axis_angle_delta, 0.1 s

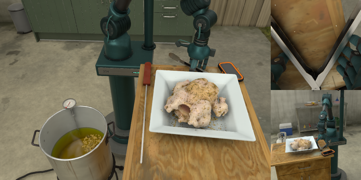R 271 412 885, -1 -3 -100, -94 34 0, 97, tips 0 -61 143, 35 65 146, 12 57 146, -12 52 146, -35 51 146. Camera 1135 250 1534, -73 -10 -67, -11 99 -3

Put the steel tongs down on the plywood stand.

position: -0.1 0.1 0.0; rotation: 0.09 0.80 0.60 0.1; gripper: 10.1; thumb: 0.0 0.0 0.1; index: 0.0 0.0 0.1; middle: 0.0 0.4 0.0; ring: 0.0 0.4 0.0; little: 0.0 0.4 0.0
